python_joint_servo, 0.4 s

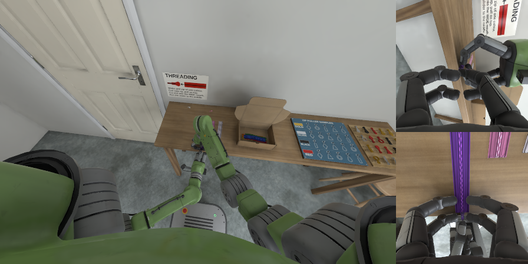R joints -31 7 31 65 135 126 -103, 480 37 2, 3 0 -100, -2 -100 0, 14, tips 18 -15 130, 18 15 131, -18 15 131, -18 -15 131. L joints -53 -28 9 96 83 57 71, 436 37 13, 97 -4 -25, 24 -17 95, 0, tips 1 0 147, 18 -11 108, -18 -11 109, -18 12 109. Torso joints 715. Base. Camera 102 10 749, 54 7 -84, 13 -99 0
right.servo_j([-0.539, 0.114, 0.538, 1.138, 2.348, 2.197, -1.794])
right.gripper.move(0.014)
right.move_thumb(0.018, -0.015, 0.130)
right.move_index(0.018, 0.015, 0.131)
right.move_middle(-0.018, 0.015, 0.131)
right.move_ring(-0.018, -0.015, 0.131)
left.servo_j([-0.929, -0.495, 0.158, 1.674, 1.442, 1.001, 1.231])
left.gripper.move(0.000)
left.move_thumb(0.001, 0.000, 0.147)
left.move_index(0.018, -0.011, 0.108)
left.move_middle(-0.018, -0.011, 0.109)
left.move_ring(-0.018, 0.012, 0.109)
torso.move(0.715)
base.move(0.000, 0.000, 0.000)

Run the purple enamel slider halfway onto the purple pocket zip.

right.servo_j([-0.531, 0.135, 0.537, 1.121, 2.346, 2.201, -1.804])
right.move_thumb(0.018, -0.015, 0.131)
left.servo_j([-0.915, -0.490, 0.158, 1.670, 1.446, 0.985, 1.232])
left.move_thumb(0.001, -0.001, 0.147)
left.move_middle(-0.018, -0.012, 0.109)
